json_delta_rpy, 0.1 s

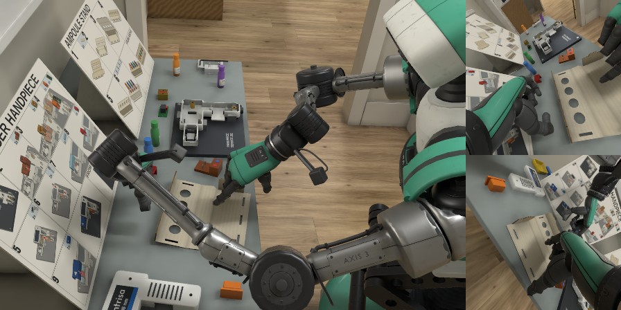R 474 88 53, 16 -22 -96, 79 61 -1, 71, tips 15 -13 123, 15 103 125, 6 44 74, -10 40 66, -22 39 60. L 653 161 58, -13 -2 -99, -34 94 2, 25, tips 17 -19 106, 16 -75 108, 6 -43 74, -10 -40 66, -21 -39 60. Base. Camera 346 774 723, 17 -76 -63, -96 -27 6

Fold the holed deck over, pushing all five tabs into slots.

{"right": {"position": {"x": -10.2, "y": 1.2, "z": 0.4}, "rotation": {"roll": -2.1, "pitch": -1.1, "yaw": 3.1}, "grip": 0.75}, "left": {"position": {"x": 1.3, "y": -0.9, "z": -6.6}, "rotation": {"roll": -0.5, "pitch": 0.5, "yaw": -3.2}, "grip": 0.20}}
